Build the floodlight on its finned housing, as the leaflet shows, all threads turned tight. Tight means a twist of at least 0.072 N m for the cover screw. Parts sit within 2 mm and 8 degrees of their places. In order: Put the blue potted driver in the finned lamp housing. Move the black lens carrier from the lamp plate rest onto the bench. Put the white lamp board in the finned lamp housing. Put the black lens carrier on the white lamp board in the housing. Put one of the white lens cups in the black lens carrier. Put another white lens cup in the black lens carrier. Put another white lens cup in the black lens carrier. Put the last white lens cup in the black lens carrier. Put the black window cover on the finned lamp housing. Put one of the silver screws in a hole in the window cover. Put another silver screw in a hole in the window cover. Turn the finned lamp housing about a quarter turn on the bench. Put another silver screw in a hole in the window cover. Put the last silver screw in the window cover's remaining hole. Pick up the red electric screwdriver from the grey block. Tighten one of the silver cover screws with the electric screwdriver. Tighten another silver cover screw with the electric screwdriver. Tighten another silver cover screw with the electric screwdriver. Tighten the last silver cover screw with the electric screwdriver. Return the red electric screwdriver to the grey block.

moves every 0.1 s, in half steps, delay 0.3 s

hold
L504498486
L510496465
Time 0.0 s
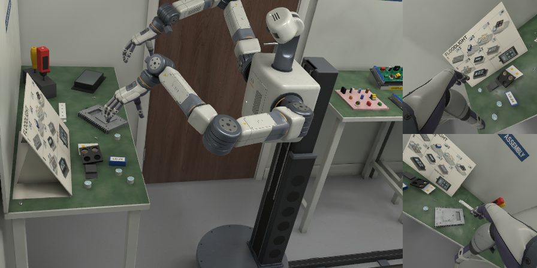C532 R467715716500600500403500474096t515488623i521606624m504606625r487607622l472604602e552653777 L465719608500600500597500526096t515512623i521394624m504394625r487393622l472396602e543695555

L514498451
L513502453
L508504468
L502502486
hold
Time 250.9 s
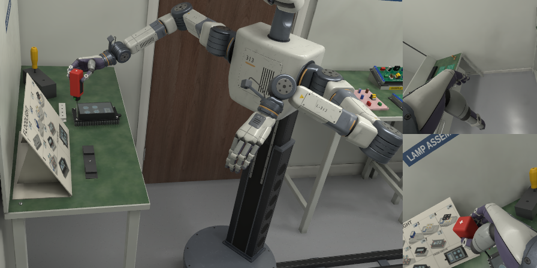C532 R408729688476543413404499526036t515522624i520573625m504573625r488572622l472571609e508677760 L555692525500600500564500577096t515512623i521394624m504394625r487393622l472396602e650668528

hold
hold
hold
Re491486496
Re486470496
R501498503e483462494
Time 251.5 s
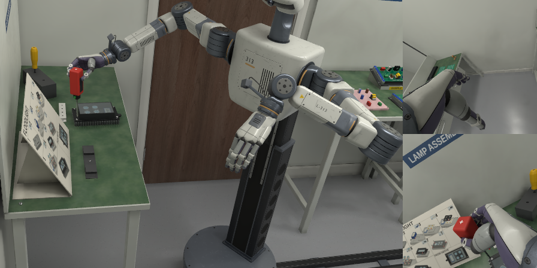C532 R408729688476543413404498526036t515522624i520573625m503573625r487572622l472571609e508676760 L555692525500600500564500577096t515512623i521394624m504394625r487393622l472396602e650669528

Re482468492 Le502502501
Re481466489
Re481468489
Re478464486
Re475462482
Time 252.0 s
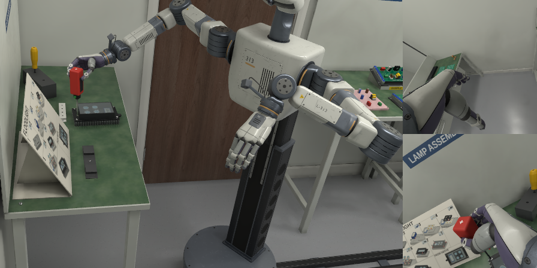C532 R408728688476543413404498526036t515522624i520573625m503573625r487572622l472571609e505670759 L555692525500600500564500577096t515512623i521394624m504394625r487393622l472396602e650668528

Re479468484
Re482470485
Re478470481
Re480472482
Re482476483
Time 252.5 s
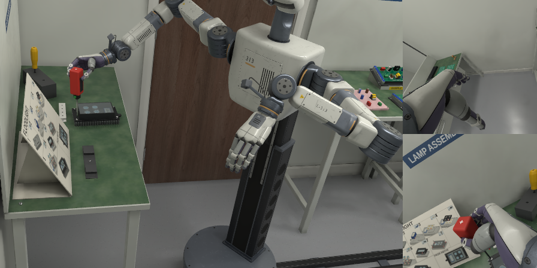C532 R408728688476543413404498526036t515522624i520573625m503573625r487572622l472571609e499659755 L555692525500600500564500577096t515512623i521394624m504394625r487393622l472396602e650668528

Re481474480
R501498498e481476480
R501492498e489480486
R503482499e504488500
R505456502500502500500e524480511
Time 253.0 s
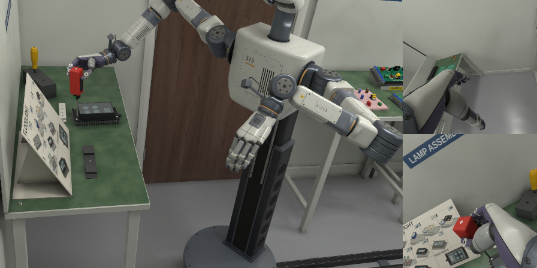C532 R408728688476543413404498526036t515522624i520573625m503573625r487572622l472571609e495654751 L556692525500600500564500577096t515512623i521394624m504394625r487393622l472396602e650668528

R514430504500506500500t502532489i501481495e539462516
R534410507499508502500
R561412506500508500500
R589438508500510500500
R609474512500510500500
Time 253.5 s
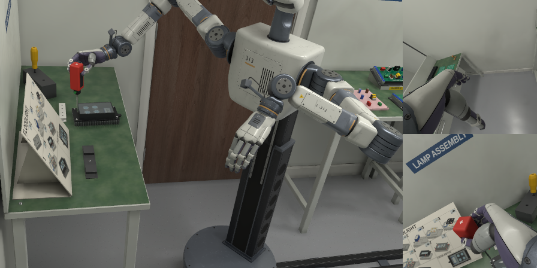C532 R408721688474543413404499528036t515522624i520573625m503573625r487572622l472571609e498648751 L555692525500600500564500577096t515512623i521394624m504394625r487393622l472396602e650668528

R614512515500508500500
R611536513498508499500
R602558512498508499500
R592570509500508500500
R569568507500506500500
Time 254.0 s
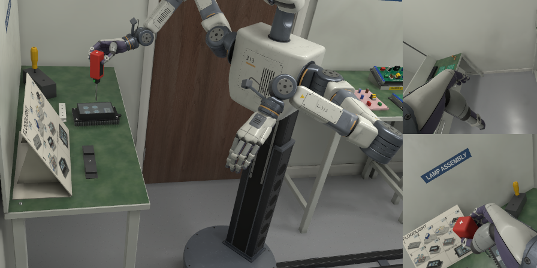C532 R430709691467543416407498536036t514522624i521573625m504573625r488572622l472571609e514632753 L556692525500600500564500577096t515512623i521394624m504394625r487393622l472396602e650668528

R540556503500504500500
R517534501
hold
hold
R503498499
